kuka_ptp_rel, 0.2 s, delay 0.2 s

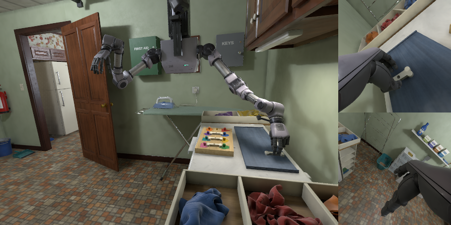R joints 36 42 127 48 -115 26, 486 -387 488, 0 0 -100, 100 0 0, 96, tips 15 -12 123, 26 105 124, 5 106 125, -16 106 122, -40 102 103. L joints 17 36 55 52 -44 -29, 502 579 42, 0 0 -100, -100 1 0, 33, tips 15 -23 124, 23 -71 125, 5 -71 125, -11 -40 66, -27 -38 59. Torso joints 792. Base. Camera 1447 275 460, -94 -26 -22, -25 97 -5

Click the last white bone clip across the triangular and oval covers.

L: PTP_REL {A1 0.85, A2 -0.24, A3 -1.97, A4 1.36, A5 0.36, A6 -2.72}
L: GRIP(33.7)
